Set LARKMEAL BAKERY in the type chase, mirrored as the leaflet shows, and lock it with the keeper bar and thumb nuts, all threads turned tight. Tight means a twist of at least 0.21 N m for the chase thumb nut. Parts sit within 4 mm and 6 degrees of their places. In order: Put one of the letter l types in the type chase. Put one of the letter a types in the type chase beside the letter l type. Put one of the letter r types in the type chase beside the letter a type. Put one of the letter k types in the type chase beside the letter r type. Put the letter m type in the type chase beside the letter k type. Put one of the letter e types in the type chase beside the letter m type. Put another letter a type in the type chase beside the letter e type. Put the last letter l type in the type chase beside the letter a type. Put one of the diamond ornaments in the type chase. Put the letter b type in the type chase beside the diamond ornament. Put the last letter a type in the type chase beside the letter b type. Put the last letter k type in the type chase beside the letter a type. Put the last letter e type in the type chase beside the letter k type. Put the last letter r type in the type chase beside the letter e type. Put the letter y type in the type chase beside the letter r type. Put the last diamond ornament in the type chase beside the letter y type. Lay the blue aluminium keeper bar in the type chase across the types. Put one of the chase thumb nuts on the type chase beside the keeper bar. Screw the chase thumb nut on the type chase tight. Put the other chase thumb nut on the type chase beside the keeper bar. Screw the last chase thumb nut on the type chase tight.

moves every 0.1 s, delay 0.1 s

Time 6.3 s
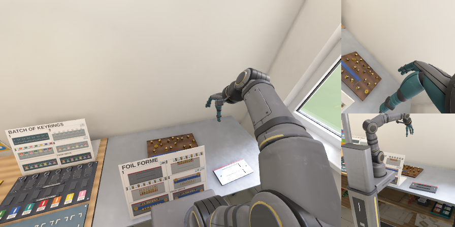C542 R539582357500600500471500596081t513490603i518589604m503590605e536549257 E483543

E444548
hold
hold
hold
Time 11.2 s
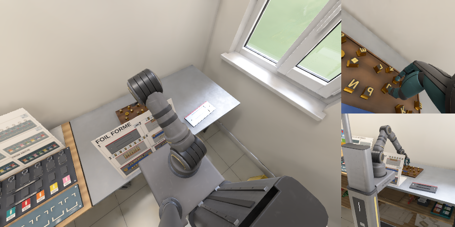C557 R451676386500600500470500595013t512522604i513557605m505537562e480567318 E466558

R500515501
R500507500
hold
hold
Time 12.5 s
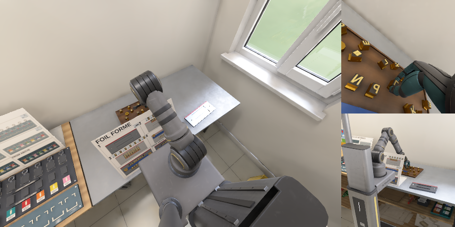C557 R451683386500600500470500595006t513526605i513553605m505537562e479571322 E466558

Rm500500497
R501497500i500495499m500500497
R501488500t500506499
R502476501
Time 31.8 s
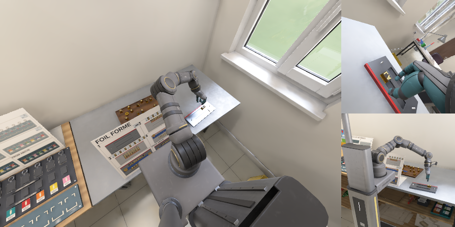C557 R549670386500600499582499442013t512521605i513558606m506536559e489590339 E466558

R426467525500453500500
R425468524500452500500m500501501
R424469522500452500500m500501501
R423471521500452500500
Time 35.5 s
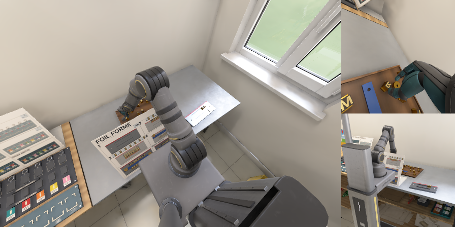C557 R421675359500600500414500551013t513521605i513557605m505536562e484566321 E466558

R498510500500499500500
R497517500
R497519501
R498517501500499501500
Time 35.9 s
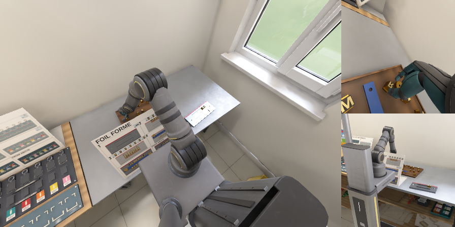C557 R421679359501600500413501550013t513521605i513557605m505536562e483568322 E466558

R499511500
R501506500
hold
hold
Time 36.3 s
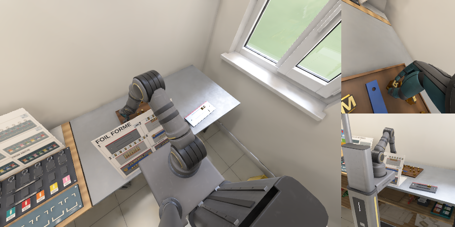C557 R420683359500600500413500549013t513521605i513557605m505536562e481571324 E466558

hold
Rt500506500i500497500
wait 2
Rt500505500i500496501
Rt500505500
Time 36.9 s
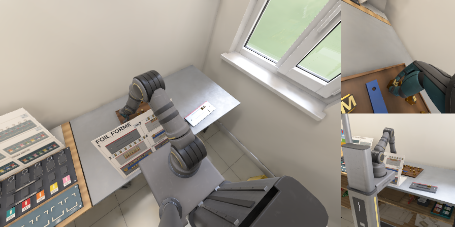C557 R420683359500600500413500549007t513526605i513555605m505536562e481571324 E466558

Rt500500499i500495500
Rt500504498i500496498
Rt500505498i500495498m500500498
Rt500508498i500495498m501500497
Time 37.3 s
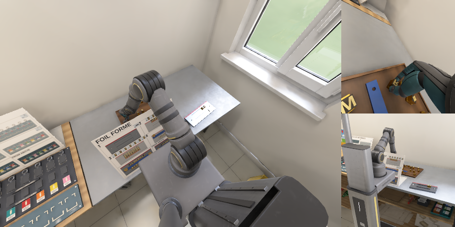C557 R420683359500600500413500549006t513526605i513553606m505536562e481571324 E466558

hold
R500493500i501495499m500500497
R500483500t501506499
R506467504500503500500
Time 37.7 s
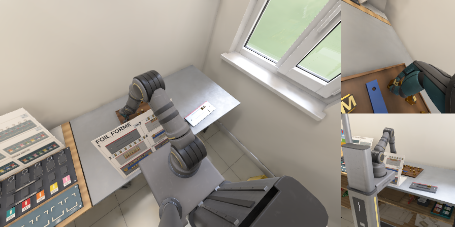C557 R420683359500600500413500549005t512528604i513553605m506536559e481571324 E466558

R516450511500508500500m500500498
R529438519500516499500
R541435525500522499500
R548437529499526499500
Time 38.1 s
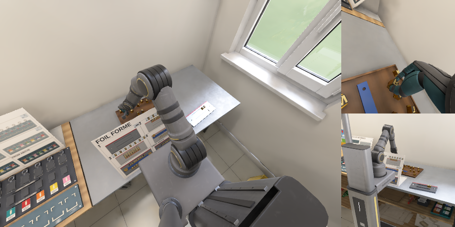C557 R424669362500600500417500556005t513528605i513553606m505537557e488562319 E466558

R553440531499529499500
R556442531499531499500
R558444531499533499500
R561447529498536499500
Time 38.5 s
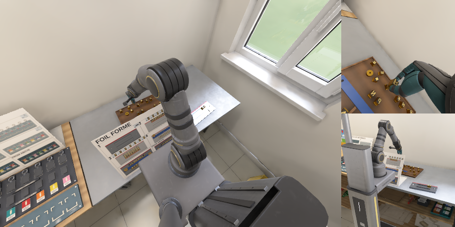C557 R441648372501600499439501579005t513528605i513553606m505537557e497550308 E466558

R565450529498539499500
R570457527498543499500
R575465524498546500500
R578476520498550500500
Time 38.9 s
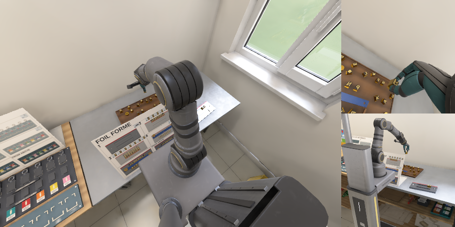C557 R462631381500600497478503597005t513528605i513553606m505537557e503545298 E466558

R580488515498553500500
R580503509498554499500
R578519502498555500500e499504514
R576531496498555500500
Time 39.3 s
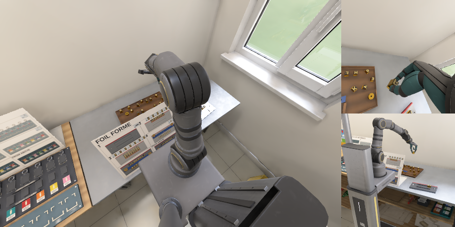C557 R488626386497600495536506593005t513528605i513553606m505537557e506545296 E466558

R574539493499555501500
R571543491499555501500
R568545490499555501500
R565545490499555501500
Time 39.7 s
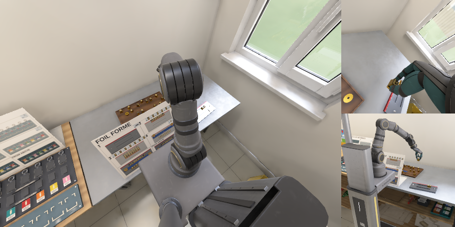C557 R513638385492600496584509553005t513528605i513553606m505537557e504547304 E466558

R563545490499554501500
R559545491500554502500
R556546491501554502500
R552546491501554502500
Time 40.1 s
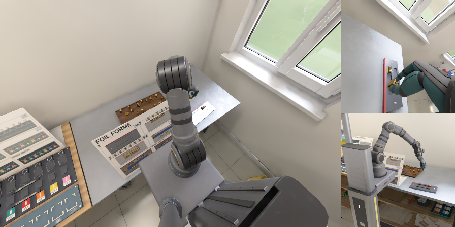C557 R534653381489599501599511492005t513528605i513553606m505537557e501556319 E466558

R549546491501553502500
R540543493501545502500
R529537495501533501500
R516527497501519500500
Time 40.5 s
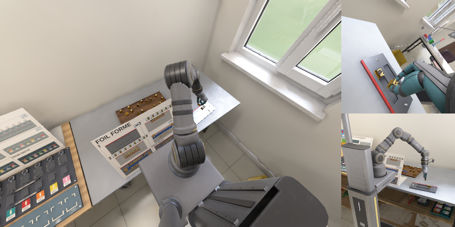C557 R551669379490599509576513436005t513528605i513553606m505537557e507570334 E466558

hold
hold
R500500500
hold
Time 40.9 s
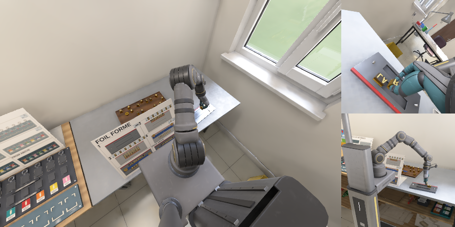C557 R555676378492599511564514425005t513528605i513553606m505537557e510576338 E466558

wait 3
R499499500
hold
hold
R499506502
R498512503499501499500
R499516503
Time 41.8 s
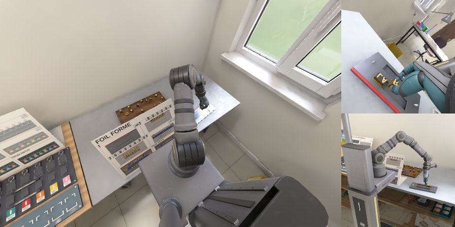C557 R555676378492599511564514425005t513528605i513553606m505537557e510576338 E466558

R500514501
R501509501
R501505500
R501502499
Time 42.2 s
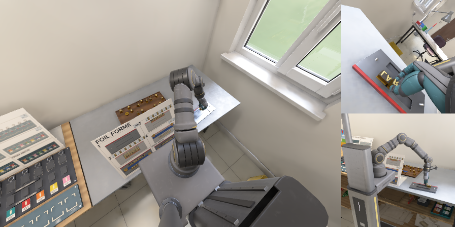C557 R555681379493599510564513424005t513528605i513553606m505537557e510580340 E466558

R501501498499499499500
R500501499496500497500e499506503
R498502502493500494500
R498503505492500493500
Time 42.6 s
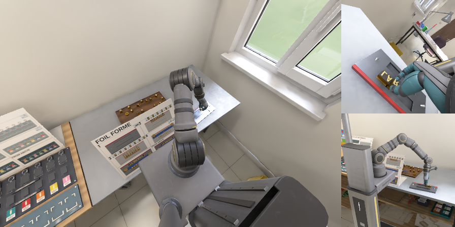C557 R555682378494599509564511424005t513528605i513553606m505537557e510581341 E466558

R500503505492500493500
R501503504
hold
R500502501
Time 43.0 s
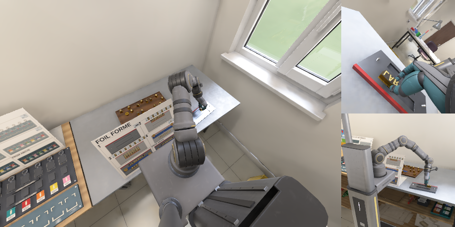C557 R555683379501600500564499423005t513528605i513553606m505537557e508587343 E466558

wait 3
R500499501t500504499
Rt500501500i500498500
R500498501t500499500i500501500
R500497500t500499500i500501500
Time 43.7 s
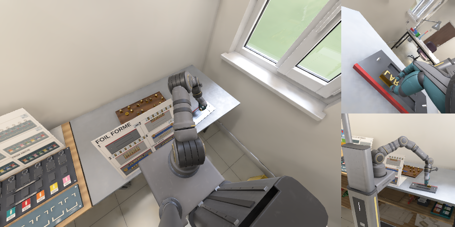C557 R555683380501600500564499423005t512528605i513554606m505537557e508588343 E466558

R500489500t500498500i500502500
R496480500500499500500t500497500i500502500
R477473502500496500500t500496500i500504500
R454472504499492500500t500495500i500503500m500500501
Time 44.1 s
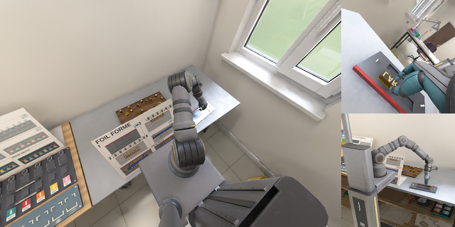C557 R555680380501600500564499424008t512526605i513556606m505537557e508586342 E466558

R433477505499488500500i500501500m500500502
R421484506499486500500
R417490506500485500500i500498499m500500502
R415493506500484500500t501500500m500500502e468494484
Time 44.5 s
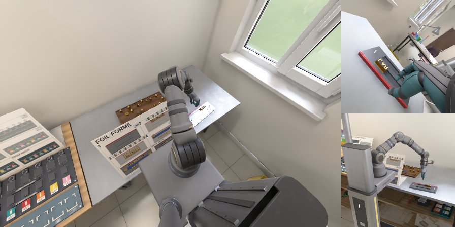C557 R537672381501600500573499432014t512521605i513559606m505536558e498578337 E466558

R415496506500484501500
R415498506499485501500m500500502
R415500507499485501500m500500502
R415503507499485501500
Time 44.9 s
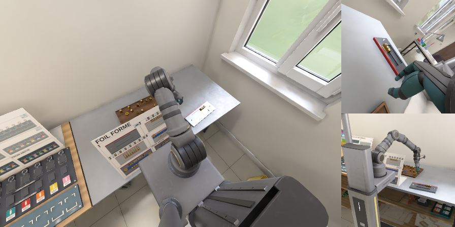C557 R508670383501600500584499446013t513521605i513557605m505536560e487577332 E466558

R416504507500485501500m500500502
R420506506500485501500
R438510504500489501500
R459514502500492501500
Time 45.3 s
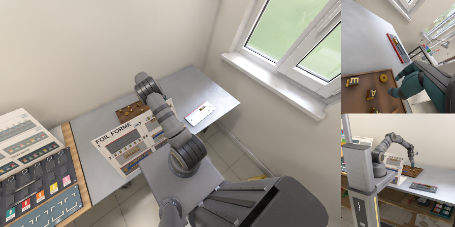C557 R479671385501600500592499462013t513521605i513557605m505536562e477585330 E466558

R481512501
R492506501
hold
hold
